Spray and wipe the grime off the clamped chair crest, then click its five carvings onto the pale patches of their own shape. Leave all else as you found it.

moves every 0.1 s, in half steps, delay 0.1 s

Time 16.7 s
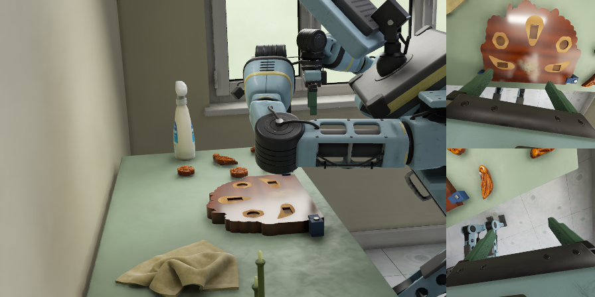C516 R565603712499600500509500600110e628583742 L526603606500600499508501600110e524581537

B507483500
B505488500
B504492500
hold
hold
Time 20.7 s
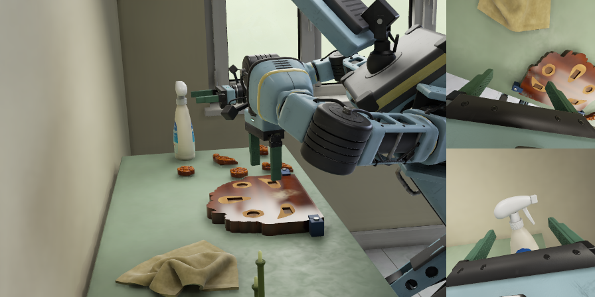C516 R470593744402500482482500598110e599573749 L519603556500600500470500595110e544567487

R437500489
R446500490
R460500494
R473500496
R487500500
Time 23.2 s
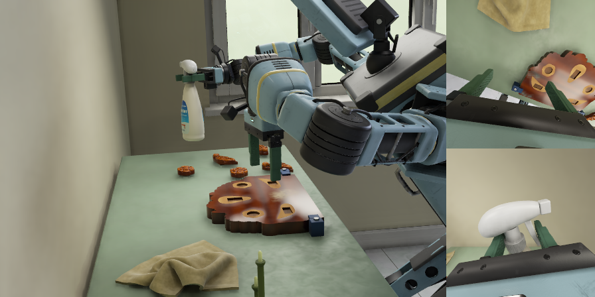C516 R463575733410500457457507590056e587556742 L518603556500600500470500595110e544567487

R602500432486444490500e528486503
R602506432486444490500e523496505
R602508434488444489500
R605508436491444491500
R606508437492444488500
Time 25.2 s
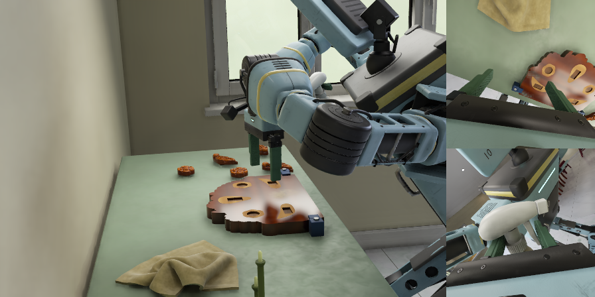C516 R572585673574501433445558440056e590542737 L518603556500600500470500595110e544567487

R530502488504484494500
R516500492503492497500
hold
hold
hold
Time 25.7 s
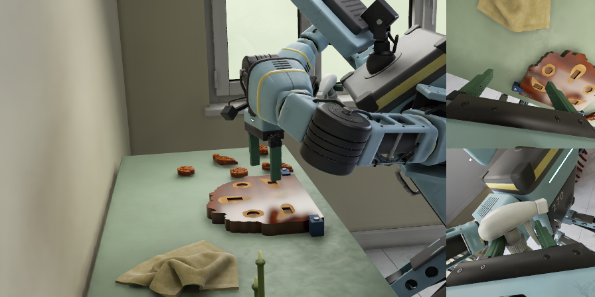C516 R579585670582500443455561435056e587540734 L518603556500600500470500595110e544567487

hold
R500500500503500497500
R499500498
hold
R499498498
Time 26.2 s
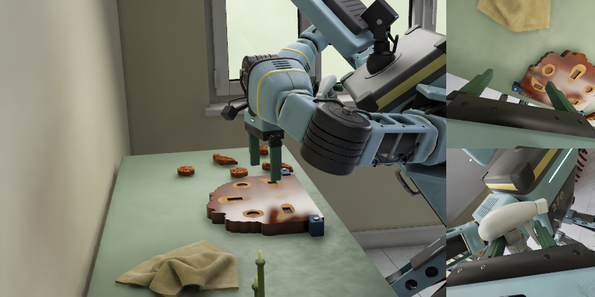C516 R579586670582500443455562435056e587540734 L518603556500600500470500595110e544567487

hold
hold
R500498500502500499490
R500498500502500499490
R500498500502500499490
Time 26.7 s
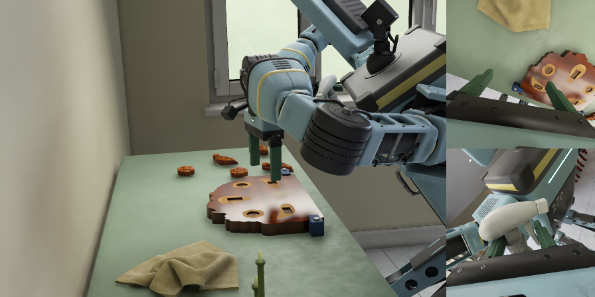C516 R579585670582500443455561435049e587540734 L518603556500600500470500595110e544567487

R500500500502500499490
R502500499502500499490
hold
hold
hold
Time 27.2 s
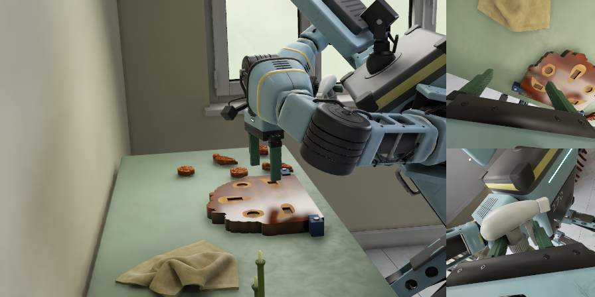C516 R579585670582500443455561435048e587540734 L518603556500600500470500595110e544567487

hold
hold
R500500500500500500514
R500500500500500500503
R500498500501500497500
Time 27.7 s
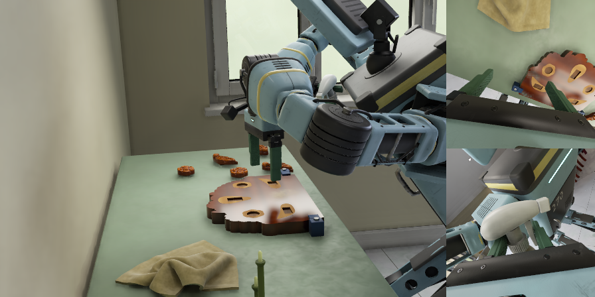C516 R579586670582500443455561435054e587540734 L518603556500600500470500595110e544567487

R499498498503500497497
hold
R500500500502500499500
hold
hold
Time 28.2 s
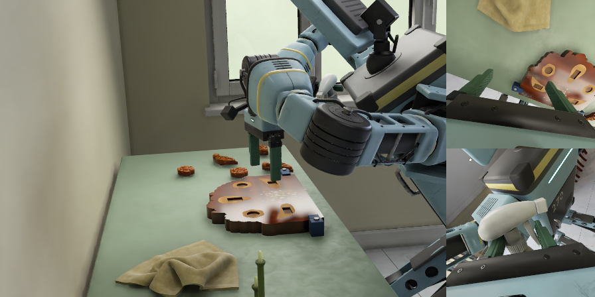C516 R579586670582500443455561435056e587540734 L518603556500600500470500595110e544567487

R500498500502500499490
R500498500502500499490
R500498500501500497490
R500498500501500497490
R499498498502500499490
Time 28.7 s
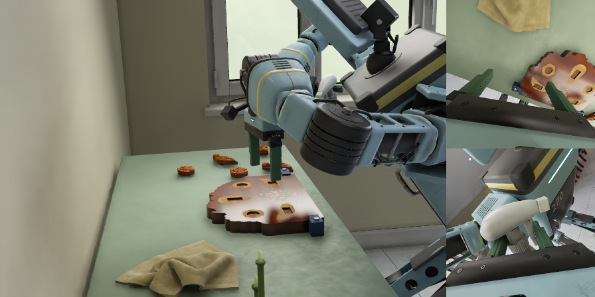C516 R579586670582500443455561435049e587540734 L518603556500600500470500595110e544567487

hold
R500500500
hold
hold
hold
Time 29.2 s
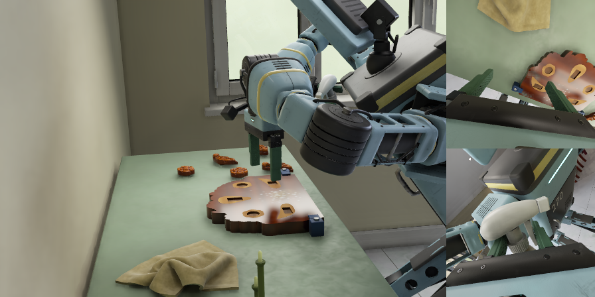C516 R579586670582500443455561435048e587540734 L518603556500600500470500595110e544567487

hold
R502498499
hold
R500498500
hold
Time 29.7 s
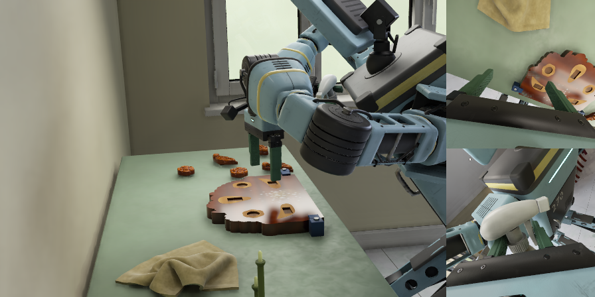C516 R579586670582500443455561435048e587540734 L518603556500600500470500595110e544567487

R500498500
hold
R491498503502506499500
R474496511498514501500
R454494520495524504500
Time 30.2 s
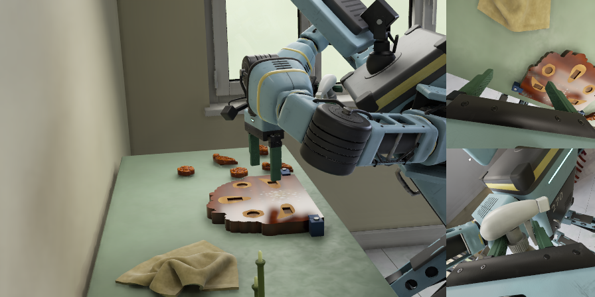C516 R578585670581500442454561435048e588540734 L518603556500600500470500595110e544567487

R434492528493536504500
R411488538494546506500
R395486545492554509500
R385486549492560513500
R379486553494564515500
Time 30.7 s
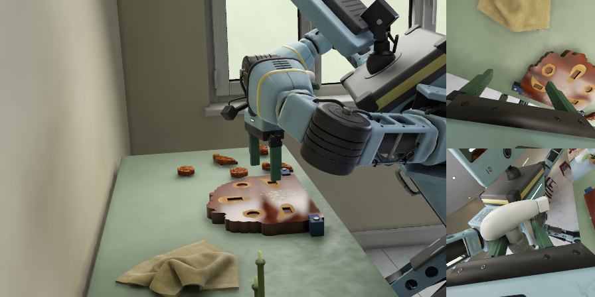C516 R558583679555500417429552453048e594545740 L518603556500600500470500595110e544567487

R377484556496564514500
R376486558496564514500
R375486561499564515500
R375486563501564515500
R375484563503566514500e501504502
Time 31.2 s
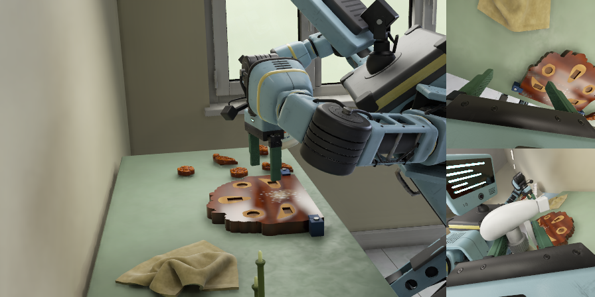C516 R525579696500500400407537501048e597551743 L518603556500600500470500595110e544567487

R376484564505566515500e498502501
R375484569507566515500e491500499
R376486571509564514500
R379486572510564511500
R380488571512566511500
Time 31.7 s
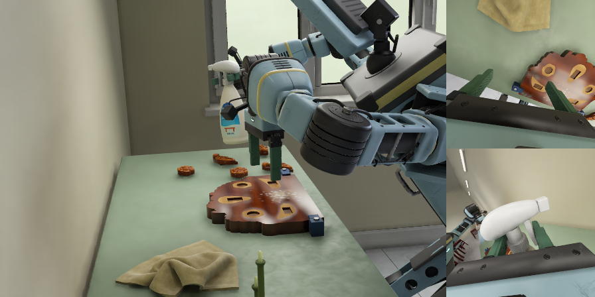C516 R492575714443500418419521556048e595552743 L518603556500600500470500595110e544567487

R383494573514566510500
R387504573513562508500
R398520568515560506500
R419538554514552504500
R447550537509540501500
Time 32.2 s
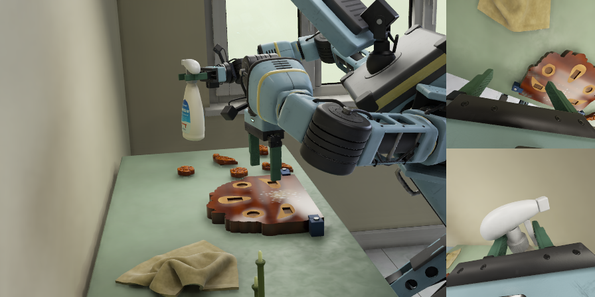C516 R461575734407499463463505593048e586557742 L518603556500600500470500595110e544567487

R473552520506524500500
R490548508504512499500
R498542501
R499534496
R499524496
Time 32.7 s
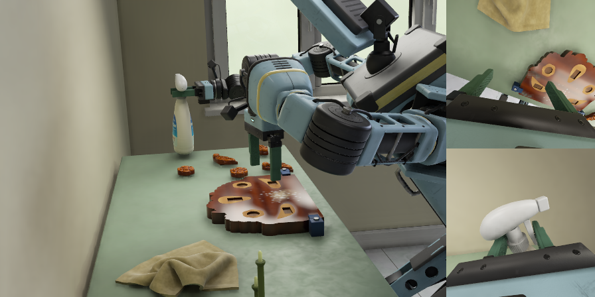C516 R453589740401500483483500599048e582568743 L518603556500600500470500595110e544567487

R499512498
R502504499
hold
hold
hold
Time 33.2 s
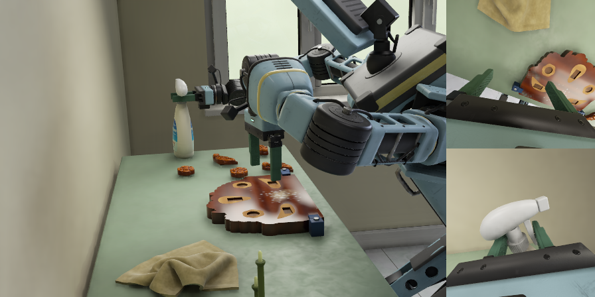C516 R453592740401499483483500599048e581570743 L519603556500600500470500595110e544567487

R499506498500500500516
hold
L500500500
hold
hold
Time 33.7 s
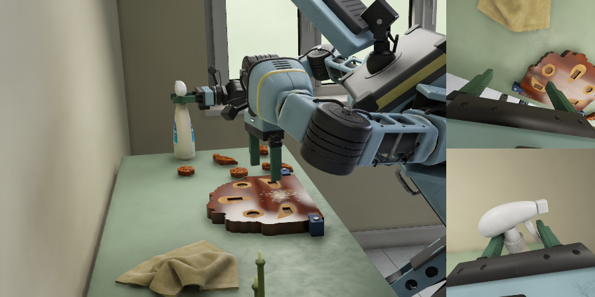C516 R453593740401499483483500599064e581570743 L518603556500600500470500595110e544567487

R500502500
R499502503499500498508
R498504507
R499504509500500500522
R499508504
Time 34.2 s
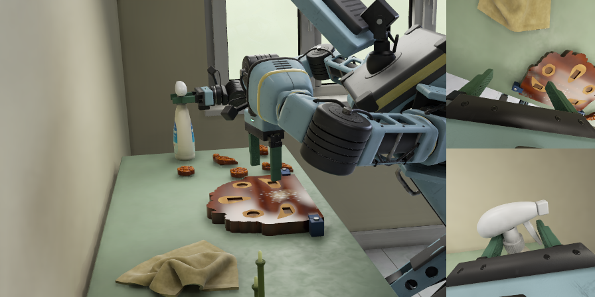C516 R453593741402500483483500598064e581570743 L519603556500600500470500595110e544567487

R510508505
R529500505
R549498509
R565500512
R566500510
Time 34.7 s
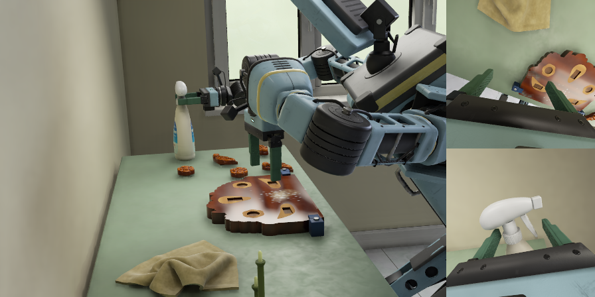C516 R459594742401500483483500599086e587571746 L518603556500600500470500595110e544567487

R558500508
R539500504
R518500503
hold
hold
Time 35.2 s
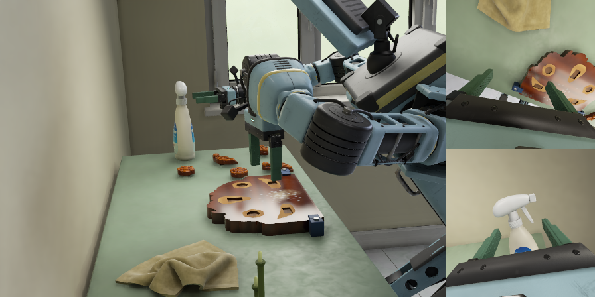C516 R472594745401500483483500599086e601575750 L519603556500600500470500595110e544567487

hold
L484506489500502500460
L463514477500506500500
L441524461500508500500
L424530447500510500500
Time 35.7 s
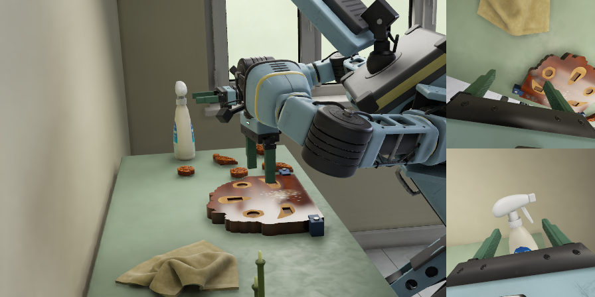C516 R472594745401500483483500599086e601575750 L515604554500600500472500596093e544569486

L411534441500512500500e504516492
L405536437500514500500e499514498
L403536435501514502500e493516504
L405538437501512502500e489516510
L417534446501512502500
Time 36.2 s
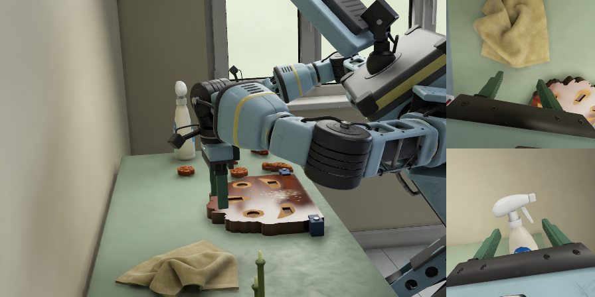C516 R472594745401500483483500599086e601575750 L491613538501600500483500599070e544574485

L428532454499510503500
R500502500 L449534468498506501500
L469532483499504503500
L487526492
L495516497501502502500
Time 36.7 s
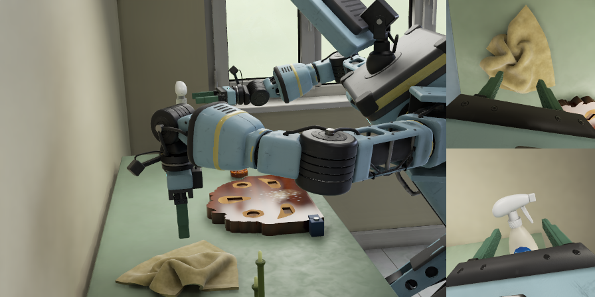C516 R471594745401500483483500599086e601575750 L475622527500600500490500600070e540578489

L498508501
hold
hold
hold
L502516499
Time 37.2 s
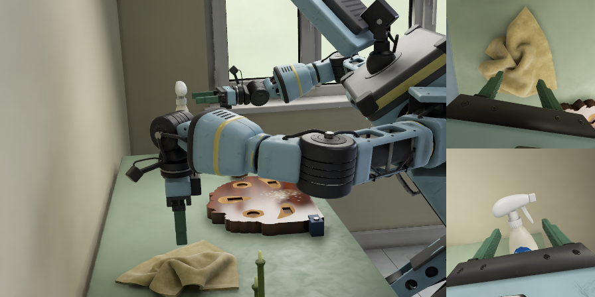C516 R472594744401500483483500599086e601575750 L474625527500600500491500600070e540579489

L500536500
L500554500
L500562500
L500556500e498516501
L500544500
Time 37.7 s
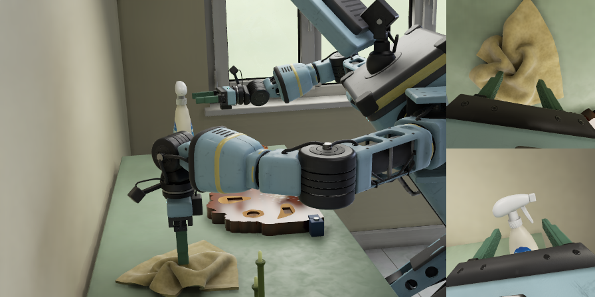C516 R472594744401500483483500599086e601575750 L474637527500600500491500600070e541583489

L500532500
L502524499
L500512500
hold
hold
L502506499501500497490
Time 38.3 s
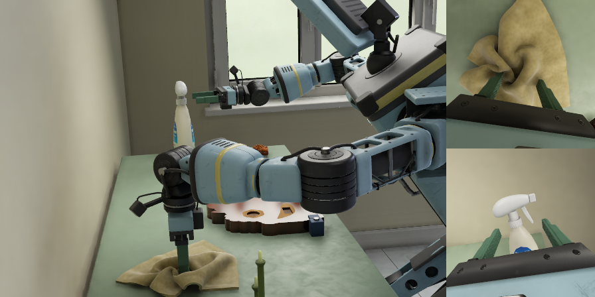C516 R472594745401500483483500599086e601575750 L474643527499600499491501600070e541585489

L502506499501500497490
L501506502502500499490
L499506503502500499490
L501506502502500499490
L501504502502500499490
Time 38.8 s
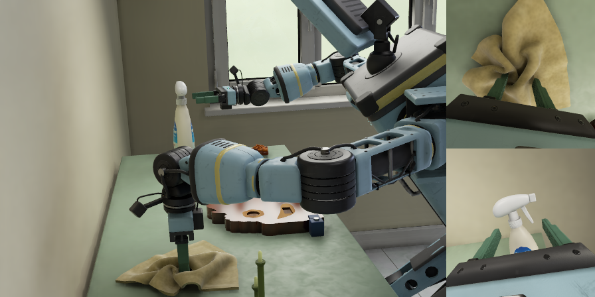C516 R472594744401500483483500599086e601575750 L474643526500600499491501600050e541586489

L501504502502500499490
L501506502502500499490
L501506502502500499490
L501504502502500499490
L499504503502500499490
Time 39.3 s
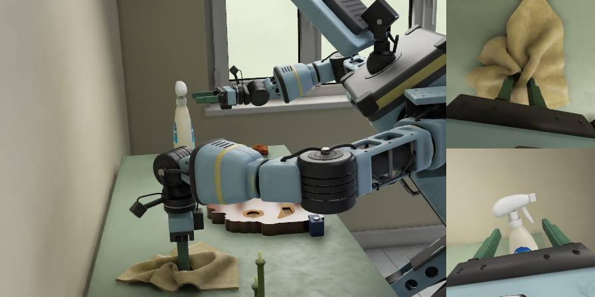C516 R472594745401500483483500599086e601575750 L474643526500600499491501600028e541586489

L499506503502500499490
L501506502502500499491
L501504502502502499494
L501504502502502499494
L500504500500500500500
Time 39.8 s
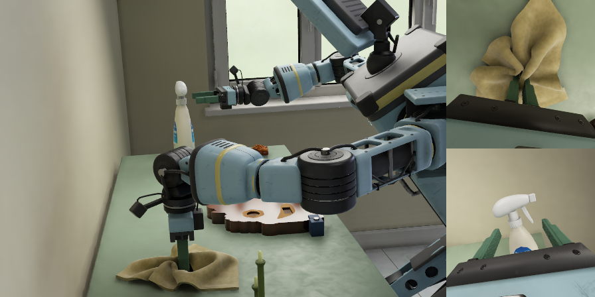C516 R472594745401500483483500599086e601575750 L474643527500600500491500600008e541586489

hold
hold
L500484500
L500458500
L501426502
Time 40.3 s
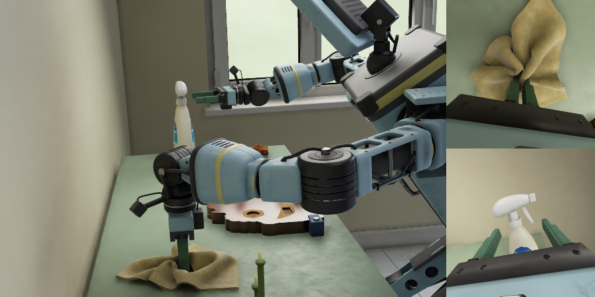C516 R472594745401500483483500599086e601575750 L474642527500600500491500600008e541585489

L504404507e497458503
L511390520e499452504
L521392533e495456510
L537406553e497460509
L551426571e494466513
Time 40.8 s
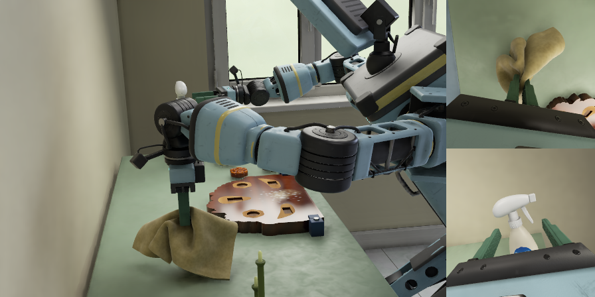C516 R472594744401500483483500599086e601575750 L477616531499600500491500600008e540575489

L562450585e492476515
L567472594e489484518
L570490597e483492525
L570500597e480492530
L571506599e477492537
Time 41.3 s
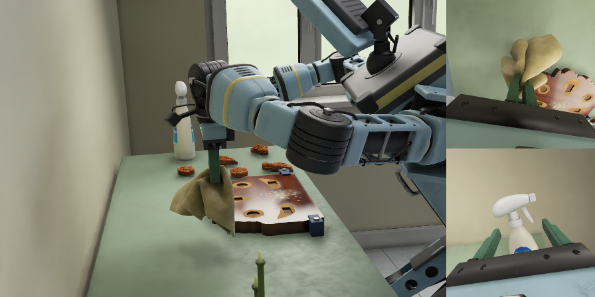C516 R472594745401500483483500599086e601575750 L493604554499600500491500600008e538569494

L571508599e473494545
L569510599e470490556
L569514599
L570524595
L566538592
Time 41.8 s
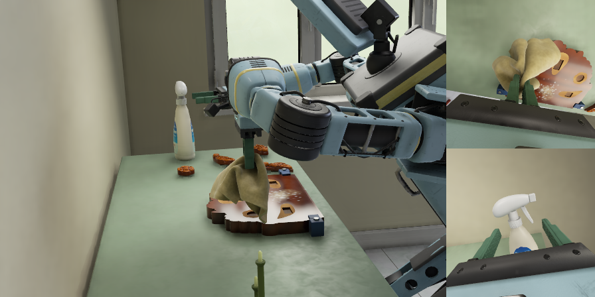C516 R472594745401500483483500599086e601575750 L512606581499600499491501600008e530566508

L556558580
L547574566
L531578542e485534532
L516574522e491536518
L504560507502500499500e496532501
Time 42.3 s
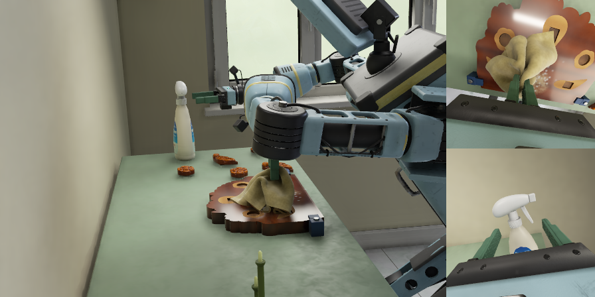C516 R472594745401500483483500599086e601575750 L526623600499600499491501600008e524572524

L503544501e499522496
L500532500
L500524500
L500514500
hold
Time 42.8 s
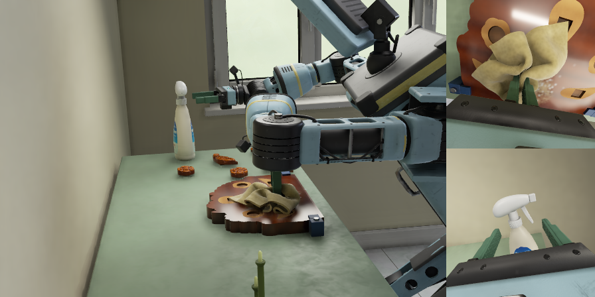C516 R472594744401500483483500599086e601575750 L527634601500600500491500600008e523578524

hold
L497508528
L497506560
L497506581
L496506590
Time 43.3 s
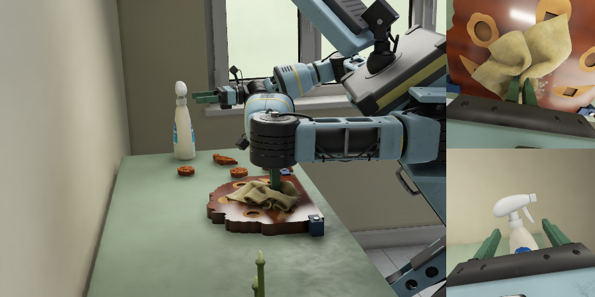C516 R472594744401500483483500599086e601575750 L527634609500600500491500600008e522578531

L497506585
L499506568e501502567
L507506515e501500515
L514506460e499498458
L521506423e500500424
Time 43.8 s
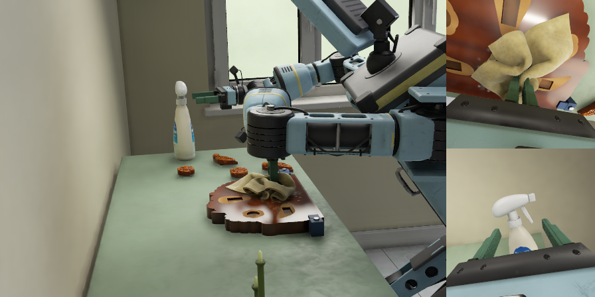C516 R472594745401500483483500599086e601575750 L527634623499600500491500600008e522578547

L525506410e504500412
L524506414
L522506434
L516506486
L511506540
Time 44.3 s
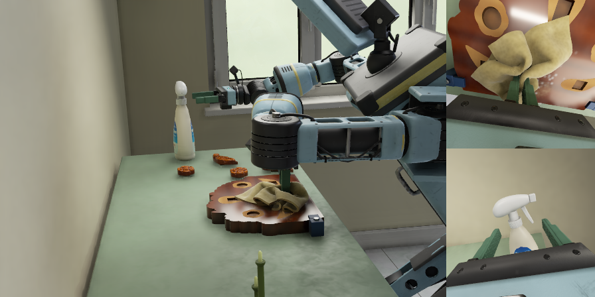C516 R472594744401500483483500599086e601575750 L533634604499600501491499600008e523578528

L511506577
L509506590499500498500
L508506588e499498585
L508506569
L511506515
